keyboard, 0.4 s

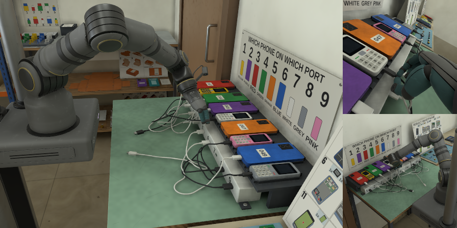R 119 437 779, 37 93 6, 16 0 -99, 0, tips 14 30 91, 16 45 93, 5 36 62. Base. Camera 502, 1 46 89, 100 -1 0

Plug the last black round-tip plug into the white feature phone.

> d7 r2 w1 thumb 1 9 -6 index 3 -11 -8 middle 0 0 -3
